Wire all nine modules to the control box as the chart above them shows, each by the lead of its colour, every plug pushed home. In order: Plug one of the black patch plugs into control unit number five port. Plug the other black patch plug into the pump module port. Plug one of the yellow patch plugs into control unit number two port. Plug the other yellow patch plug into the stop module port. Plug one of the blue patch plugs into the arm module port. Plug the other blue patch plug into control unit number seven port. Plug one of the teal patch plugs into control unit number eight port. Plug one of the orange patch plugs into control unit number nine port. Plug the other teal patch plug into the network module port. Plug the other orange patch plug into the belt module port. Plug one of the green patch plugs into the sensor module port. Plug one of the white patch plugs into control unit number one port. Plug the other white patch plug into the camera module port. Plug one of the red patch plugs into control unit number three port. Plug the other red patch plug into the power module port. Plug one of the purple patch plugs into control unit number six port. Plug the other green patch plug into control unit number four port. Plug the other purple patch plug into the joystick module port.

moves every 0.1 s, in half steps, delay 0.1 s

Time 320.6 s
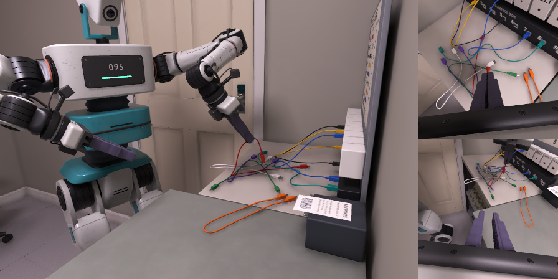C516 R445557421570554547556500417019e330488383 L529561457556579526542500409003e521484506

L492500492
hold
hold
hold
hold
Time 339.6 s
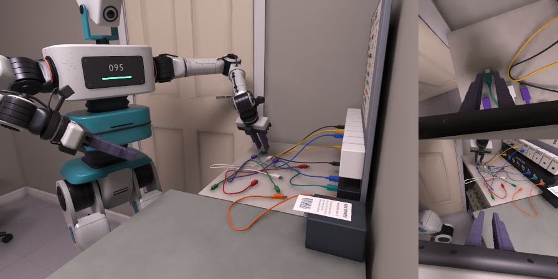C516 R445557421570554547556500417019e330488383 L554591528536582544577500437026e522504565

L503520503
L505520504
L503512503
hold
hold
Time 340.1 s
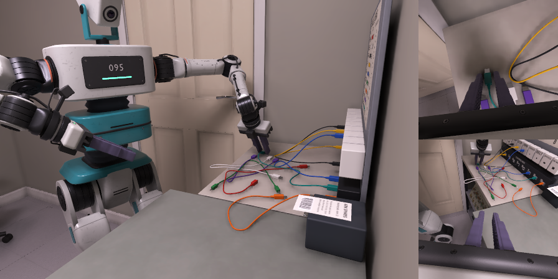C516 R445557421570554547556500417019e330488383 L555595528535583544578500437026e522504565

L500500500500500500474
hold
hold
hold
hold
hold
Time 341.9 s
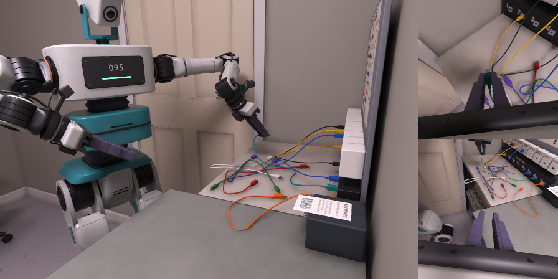C516 R445557421570554547556500417019e330488383 L552571516561574529544499410015e521502568

L495454444504536495500
L495458435502536494500
L494466422502536496500e512478470
L495472409500536500500e515474463
L495474403500536500500e515478459
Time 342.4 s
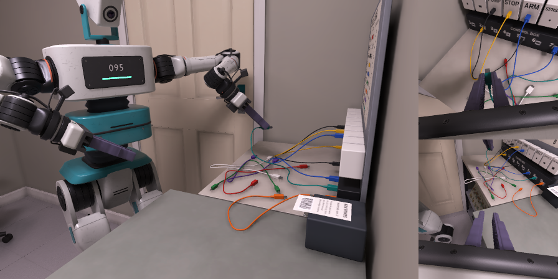C516 R445557421570554547556500417019e330488383 L550559497570570508511500401015e522498564

L495478398500538500500e513480458
L496482394498538499500e511482457
L499486393497536501500e510486454
L504494393499530502500e512486446
L507502390500524500500e511486431
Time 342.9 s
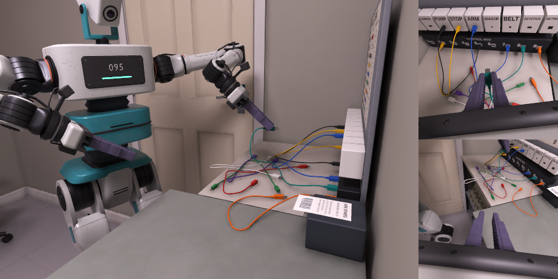C516 R445557421570554547556500417019e330488383 L549554469569571484477500403015e526492551

L511508390498518499500e509492421
L515512391498516499500e505496422
L517516392498516499500
L517518392498514499500
L522518396497514501500
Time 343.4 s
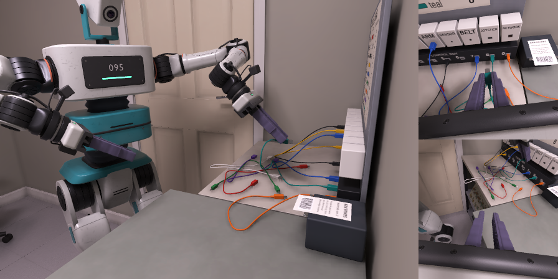C516 R445557421570554547556500417019e330488383 L553557435565571472460501408015e527491524

L527516405497514501500e491512433
L539516423498508499500e490510446
L551514441e491514455
L555512458e492516466
L553510468e493514471
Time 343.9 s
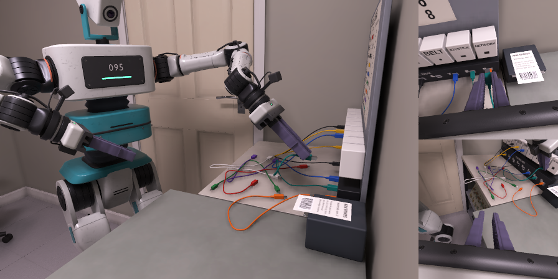C516 R445557421570554547556500417019e330488383 L562561416563571468454500411015e525494511

L546508478
L537502485
L520500493
L507500499
hold
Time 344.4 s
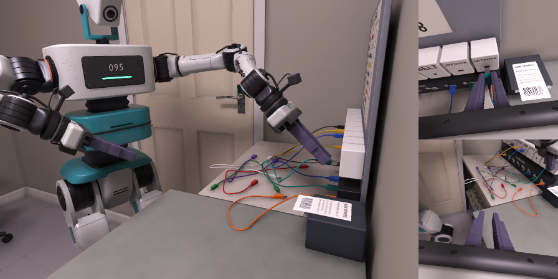C516 R445557421570554547556500417019e330488383 L571562411563570467454500411015e523497506

hold
hold
L502502501
L504502500
L508500497
L509500495
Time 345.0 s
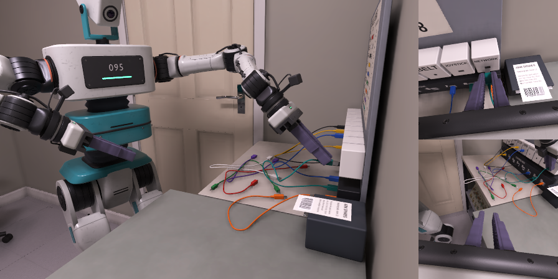C516 R445557421570554547556500417019e330488383 L572562411563570468454500411015e523497506

L509500495
L510500496
L513500495
L516500494
L516500494
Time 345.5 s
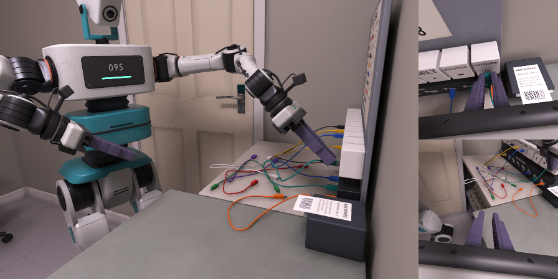C516 R445557421570554547556500417019e330488383 L574562409563571468454500411015e522498504

L518502494499500497500
L520502493
hold
hold
L512500496
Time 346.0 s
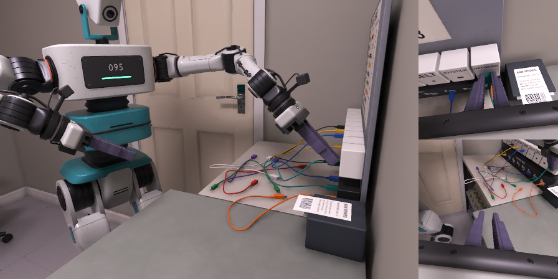C516 R444557421570554547556499417019e330488383 L575562409563571468454500411015e522498503

hold
hold
L507500499
L502500501499500497510
L501500503
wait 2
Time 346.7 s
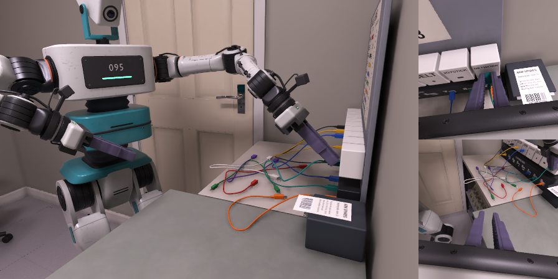C516 R445557421570554547556500417019e330488383 L575562409563570467454500411015e522498503

hold
hold
hold
hold
L484482506
L466464514501500503500
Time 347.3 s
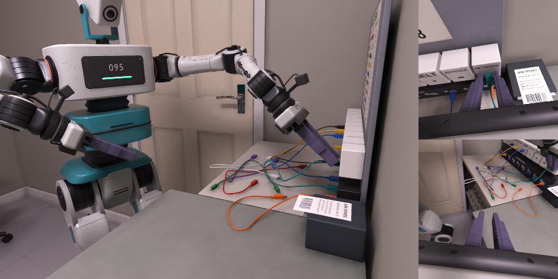C516 R445557421570554547556500417019e330488383 L575562409564570468454500411025e522498504

L450462520501496503500e502464520
L435474525500490500500
L419486529500486500500
L407498530502482501500
L402508533502478501500e487486473
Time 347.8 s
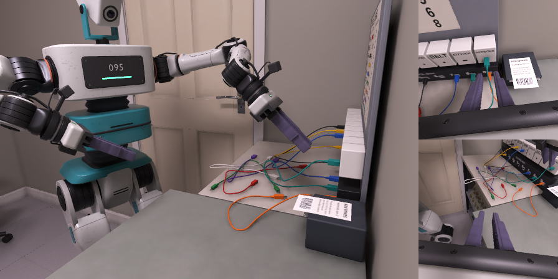C516 R445557421570554547556500417019e330488383 L557554416565570472461500408025e523491508

L401516534500474500497
L406530539500472500500
L413542537502472501500
L429538529502476501500
L448530521502482501500e484516465
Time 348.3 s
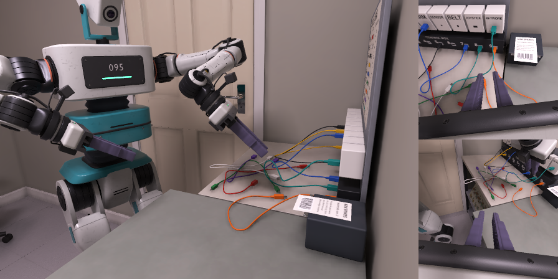C516 R445557421570554547556500417019e330488383 L532561426570570489484500401022e519492499

L473516513502490501500e488504478
hold
L500502500
hold
hold
hold
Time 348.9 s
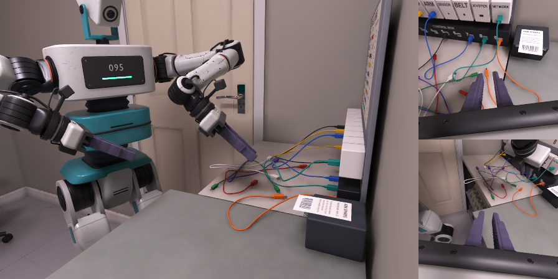C516 R445557421570554547556500417019e330488383 L527564428571571493490500400022e517494494

L512524503
L521548507
L531566509
L534574508
L531564509e507528509
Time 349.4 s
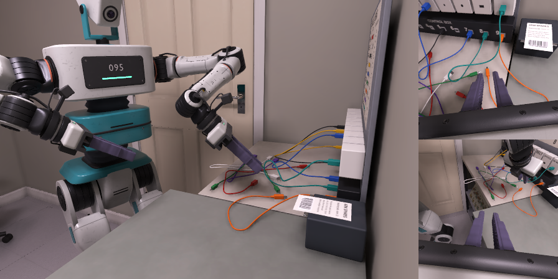C516 R445557421570554547556500417019e330488383 L533576430570571494491501400022e518499495

L521546507e504518506
L510524502e501510503
hold
hold
hold
hold
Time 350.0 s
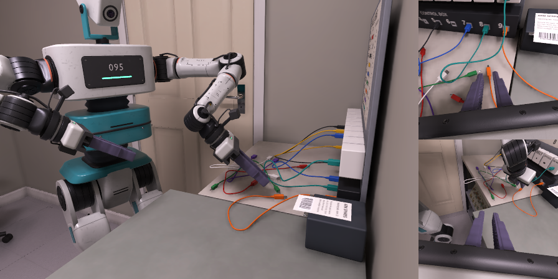C516 R445557421570554547556500417019e330488383 L537584431571571494490501400022e519504496

L500500500
L506508500
L520522500
L529532497
L529534497500502500500
L525528497
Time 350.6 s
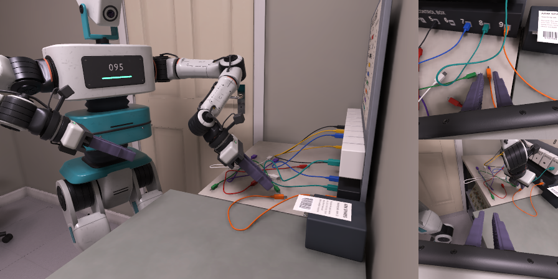C516 R445557421570554547556500417019e330488383 L541589430570571494490501400022e519508497

L520522498
L518518499
L513516499
L511514500
hold
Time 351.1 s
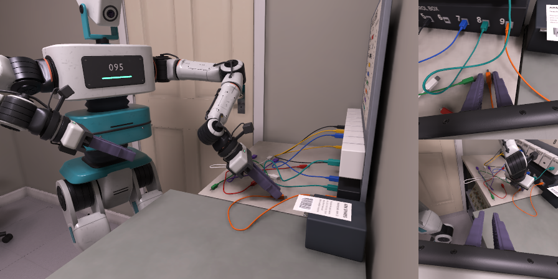C516 R445557421570554547556500417019e330488383 L546594430571571493490501401022e519510497

hold
L500498500498500499478
hold
L500500500
hold
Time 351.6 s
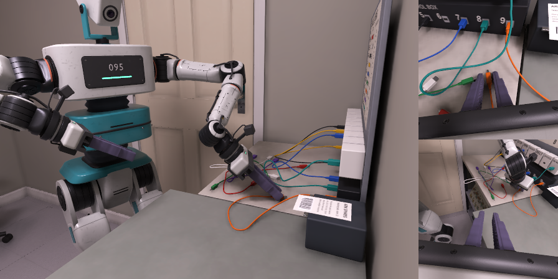C516 R445557421570554547556500417019e330488383 L547595430571570493490500401022e519511497

hold
hold
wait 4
L501498498
hold
hold
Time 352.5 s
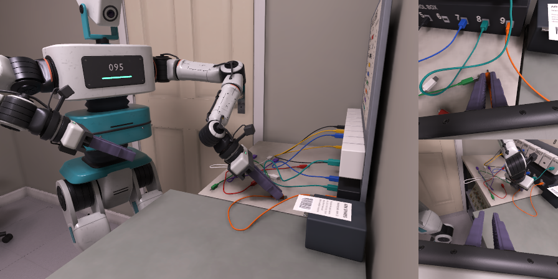C516 R445557421570554547556500417019e330488383 L547595429571570493490500401011e519511497

hold
L480482502e500482496
L461464505
L454454507
L458448508502500501500
L471432507502504501500
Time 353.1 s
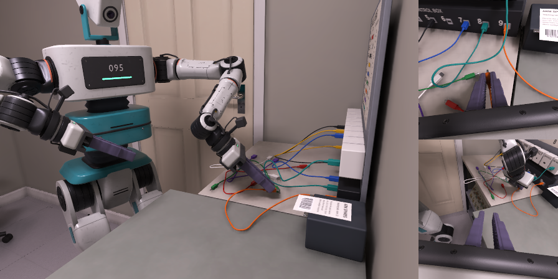C516 R445557421570554547556500417019e330488383 L540588430571570492489499401011e519507497

L492418508500510500500e511448526
L516412513500512500500e516440546
L535416519502514501500
L557438528502518501500
L579460535500522500500
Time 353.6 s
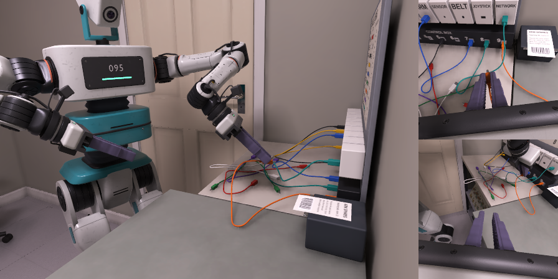C516 R445557421570554547556500417019e330489383 L540567434569571486480500402011e523493507

L590476540500524500500e519490610
L590482540500524500500e511496604
L587486534498522499500e503502590
L584490527498520499500e499504571
L580500512
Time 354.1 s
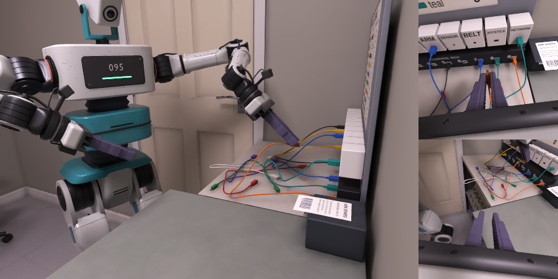C516 R445557421570554547556500417019e330488383 L563559443564571471459500409011e528491535

L573508496499504497500
L563512485
L551512482
L539506484
L530502485
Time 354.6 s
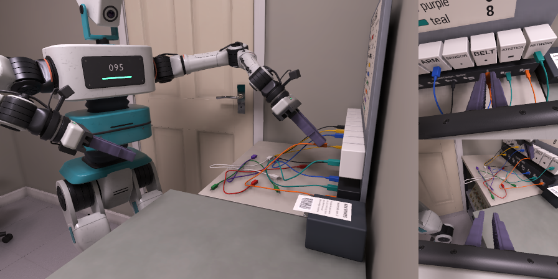C516 R445557421570554547556500417019e330488383 L582561443563570467454500411011e528493536

L519500491
hold
hold
hold
hold
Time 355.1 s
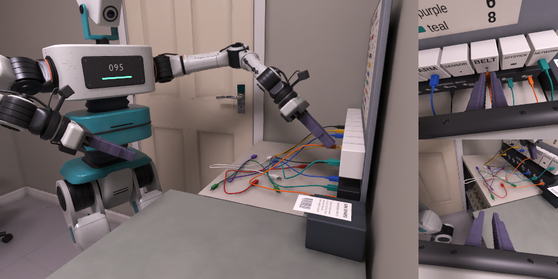C516 R445557421570554547556500417019e330488383 L587561440563570467454500411011e528494533

hold
L503500499
L507502499
L508502497
L508500497
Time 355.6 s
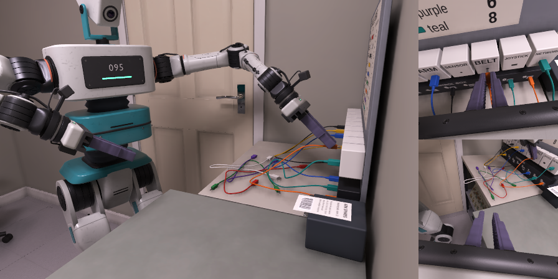C516 R445557421570554547556500417019e330488383 L588562440563570467454500411011e528494533

L509500495
L509500495
L510500496
L513500495
L516500494
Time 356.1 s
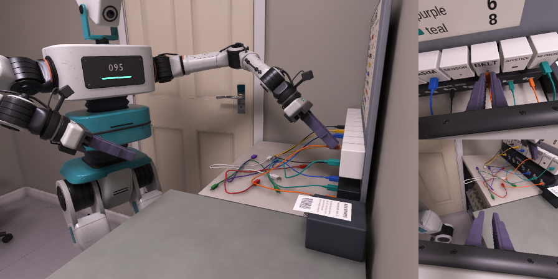C516 R445557421570554547556499417019e330488383 L589562439563570467454500411011e528495532

L518500492
hold
hold
hold
hold
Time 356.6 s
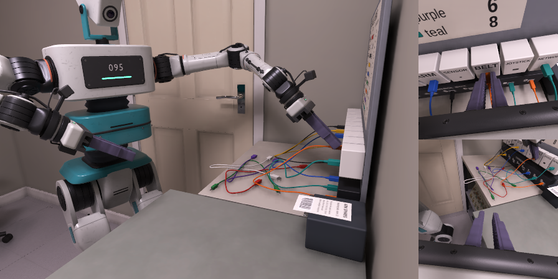C516 R445557421570554547556499417019e330488383 L590562439563571467454500411011e528495530

L504500500
L502500501499500497510
L500500500
hold
hold
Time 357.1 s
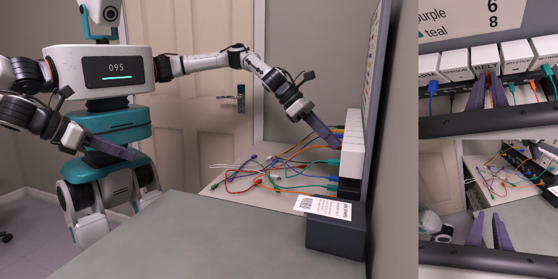C516 R445557421570554547556500417019e330488383 L590562439563570467454500411021e528495531

hold
hold
L486480507e498482510
L470462515501500503500
L454464522
L441478527503498503500
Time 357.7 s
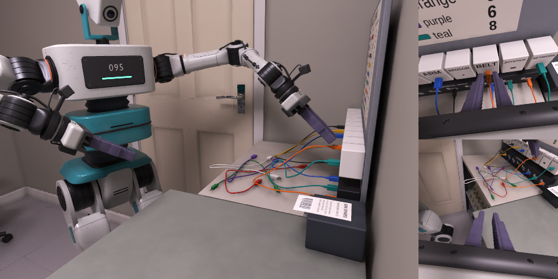C516 R445557421570554547556500417019e330488383 L586556441563570467454500411021e528492534

L425490534503498503500
L412500539502500505500
L407508541502500505500e495498539
L406514539504500506503e495494528
L407526537505500509500e496498520
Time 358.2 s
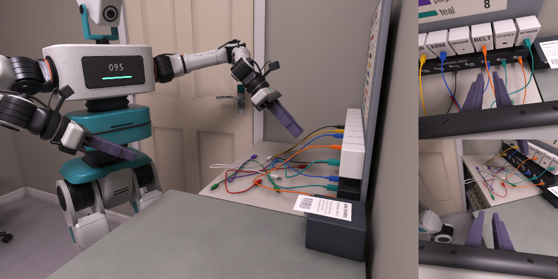C516 R445557421570554547556500417019e330488383 L561556452560573469454500411021e526490546

L407538535506500511507
L411546530506500511500
L416550525507500514509
L432544522506500511500
L450532516505500509500
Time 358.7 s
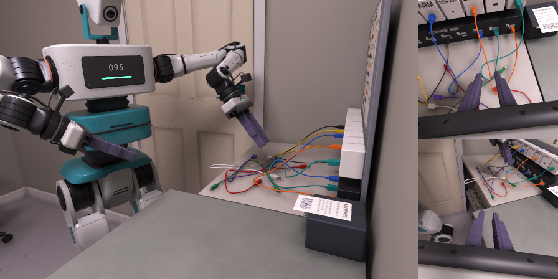C516 R445557421570554547556500417019e330488383 L539566460553580472454500411030e527492548

L473518508
hold
hold
hold
R524504510500502500503e526498489 L514502512500508500500e495500533
R552506522500506500507e559496477 L531502528500516500495e485508567
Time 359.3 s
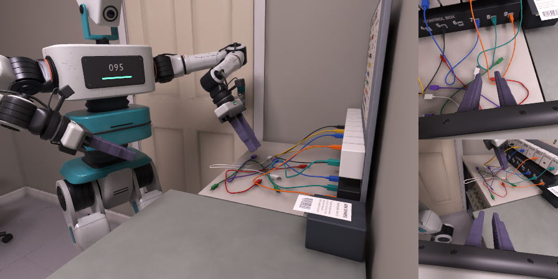C516 R445557421570554547556500417019e330488383 L535569461551582474454500411030e527494546

R572508535500508500500 L548504542500522500500e475520596
R583510539500510500512 L556504547500528500492
R590510540500512500500 L557504550500528500500
R592510539500512500504 L553504548500528500500
R592510539501512498500 L543504537500522500500
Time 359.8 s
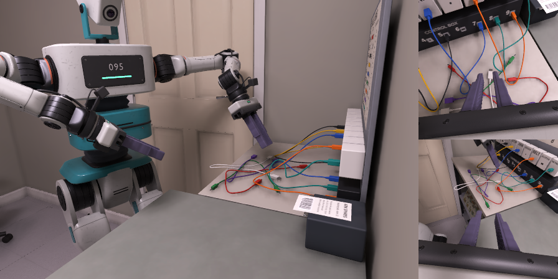C516 R464560429573554542549500413031e357483377 L547570472544582463436500423022e519499570

R592510539501512498504 L532500527500516500500
R590510538498512499500 L516500513
R590512538498512499505 L505500504
R592512539500512500500
R585512536500512500500 L500500500
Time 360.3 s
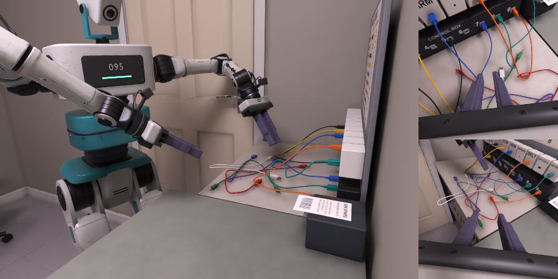C516 R490563440577554534540500408044e391478384 L554571478539582458427500432022e514503579

R552508520e548514525
R517502505e502532490
Re485536479
Re481536477
Re484540480
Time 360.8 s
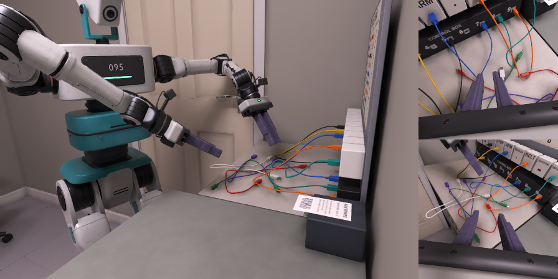C516 R502565445579554530535500406044e401483388 L554571478539582458427500432022e514503579

Re482540480
Re484542482
Re485544485
Re481548483
Re480554485
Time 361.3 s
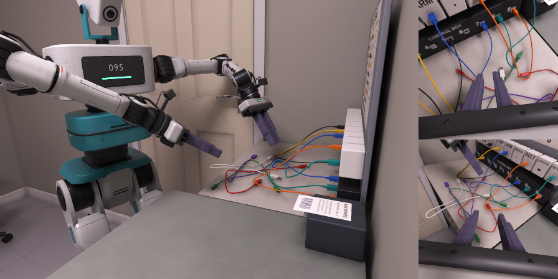C516 R502565445579554529535500406044e396497382 L554571478539582458427500432022e514503579

R517504505500502500500e503552499
R554514521500508500500e546544524 Le499500502
R582524532500514500500
R589530535499516502500
R586534532499518502500 L500502500500502500500
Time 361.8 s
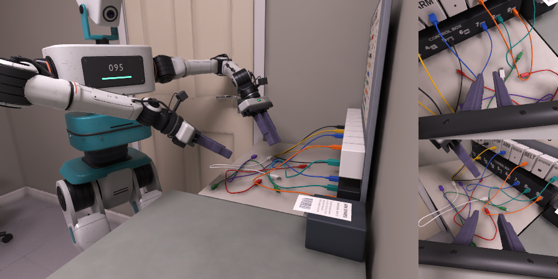C516 R512568449580555525530500405044e404506386 L554570478539582458427500432022e514503579

R585534529499518502500
R578530526499516502500
R561522521498512499500
R538516512498510499500
R518506503
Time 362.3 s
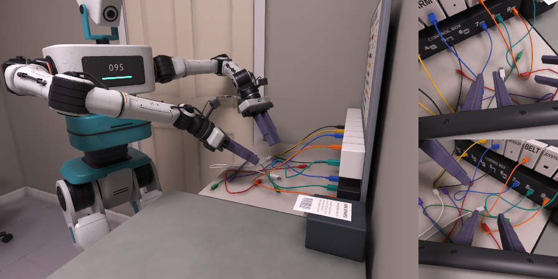C516 R534576456581557513516500401044e422515403 L555571479539582458426500432022e514503580

R504500502
hold
hold
R514512504
R526524506
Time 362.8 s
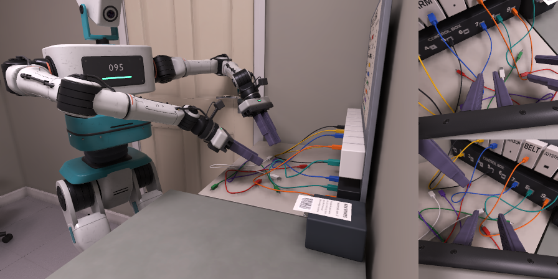C516 R536577456581557511514500401044e424516405 L554571478539582458426500432022e514503580

R529528508 L500500500
R529528508
R529528508
R529526508
R527524507
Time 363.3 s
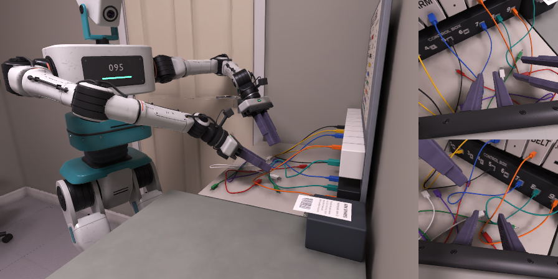C516 R544584458581557511514500401044e429520414 L554571478539582458426500432022e514503580

R517516505
hold
hold
hold
hold
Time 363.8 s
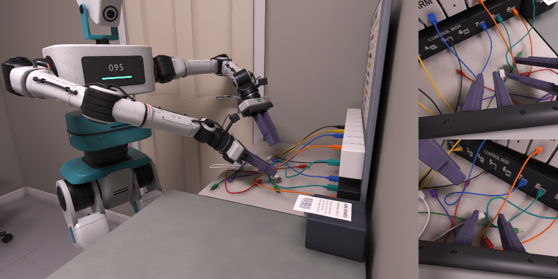C516 R547588459582557511514499401044e431522419 L554571478539582458426500432022e514503580

R500500500500500500460
R500500500500500500460
R500500500500500500460
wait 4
R500500500500500500464
hold
hold
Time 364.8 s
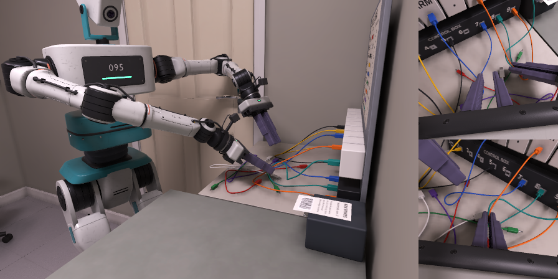C516 R548588459582557511514499401005e431522419 L554571478539582458426500432022e514503580

hold
hold
hold
hold
R499482491
R499462482502500501500
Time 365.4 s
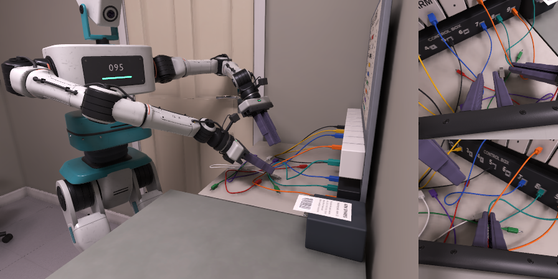C516 R547588459582557511514500401004e431522419 L554571478539582458426500432022e514503580

R498456478
R500458474
R498462462
R495466455
R493470445
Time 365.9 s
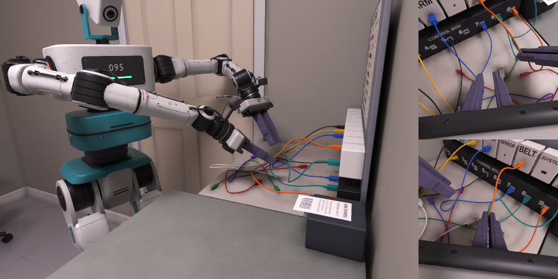C516 R547575450581557511514500401004e428511411 L554571478539582458426500432022e514503580

R492474440
R493476439e482470471
R492478440e483472473
R492480447e485472479 Le501498498
R494484456e490474487
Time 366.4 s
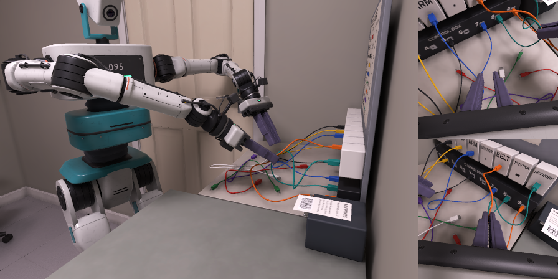C516 R544569435581557511514500401004e424504404 L554571478539582458426500432022e514503580

R497490475e494484493
Re497496497
hold
hold
hold
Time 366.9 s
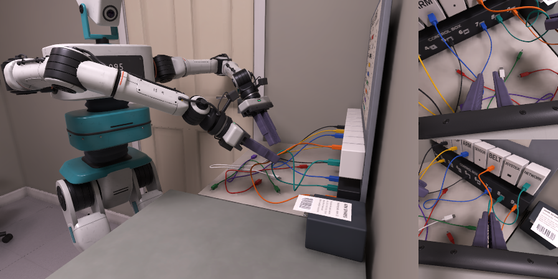C516 R544567430581557511514500401004e422501402 L554571478539582458426500432022e514503580

hold
L495508487496506498500
L490518472495514496500
L487526460493522495500
L486528451492526494500
